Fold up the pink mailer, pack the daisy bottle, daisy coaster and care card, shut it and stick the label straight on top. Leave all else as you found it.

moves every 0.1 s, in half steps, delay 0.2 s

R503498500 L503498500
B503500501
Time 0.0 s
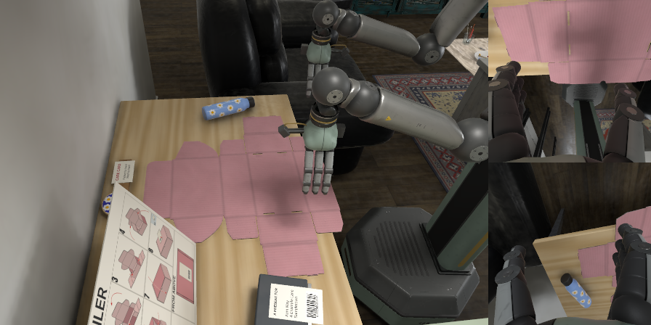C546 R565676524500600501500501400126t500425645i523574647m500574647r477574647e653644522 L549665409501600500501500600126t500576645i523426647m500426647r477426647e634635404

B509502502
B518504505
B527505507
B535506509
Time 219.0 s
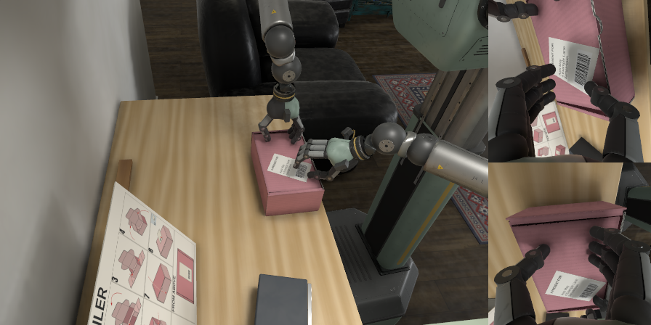C546 R533685461503600501599497515055t500462645i523536646m500535647r477535647e516578523 L550682424430568523564573476041t500531645i523472647m500472646r477472647e651629349

L487504504
Rt500493502 L487500504
L487496504
L487494504t500499500
L487492504
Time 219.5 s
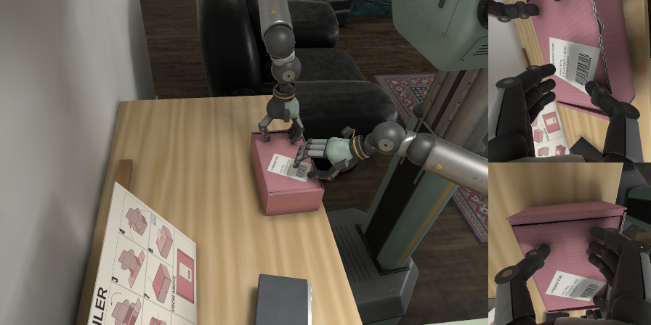C546 R533685461503600501599497515055t500463645i523536646m500535647r477535647e516578523 L550682424431568523564573476043t500532646i523472647m500472646r477472647e651629349

L490490504t500495500
L490488504t500494499
Rt500492502 L494490503t500497499
L499492501
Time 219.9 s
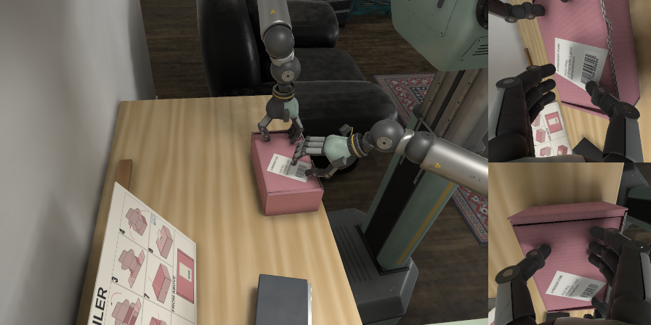C546 R532685461503600500599497515054t500464645i523536646m500535647r477535647e516578523 L548680425430567523563574476042t500532646i523472647m500472646r477472647e650630349

hold
hold
hold
hold
hold
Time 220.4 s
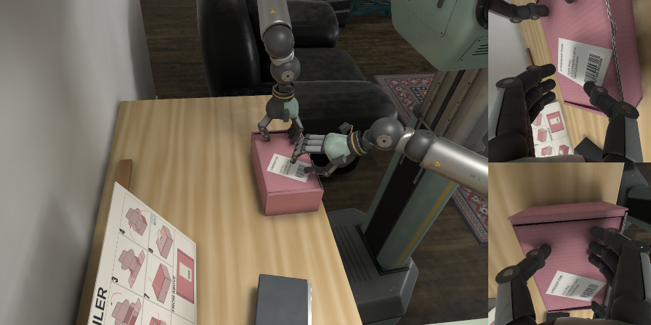C546 R532685461503600500599497515053t500464645i523536646m500535647r477535647e516578523 L547679425430567523563574477040t500529645i523472647m500472646r477472647e650630349

L500502500
R503518503t500492501
hold
hold
L514506497
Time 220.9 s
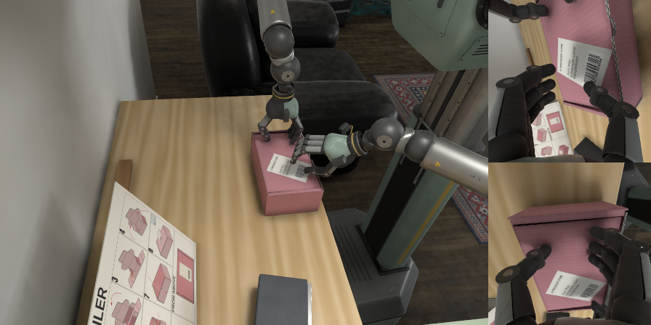C546 R532685461503600500599497515053t500464645i523536646m500535647r477535647e516578523 L547679425430567523563574477040t500529645i523472647m500472646r477472647e650630349

L527512493500502500500
L523516491
L510518496
Rt500492502 L499518501
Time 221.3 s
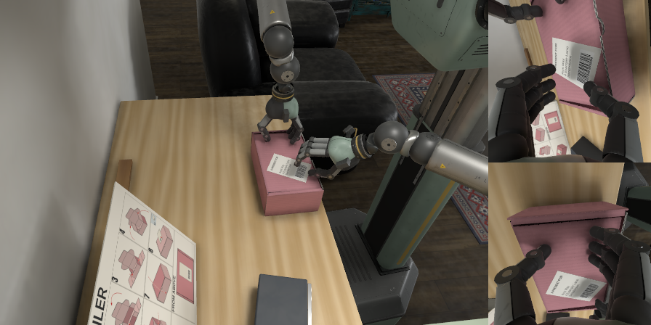C546 R532685461503600500599497515054t500464644i523536646m500535647r477535647e516578523 L551681424430567524563574476040t500529645i523472647m500472646r477472647e652628348

L493514504
Rt500492503 L489510506
L486508506t500503501
L483506506t500505502
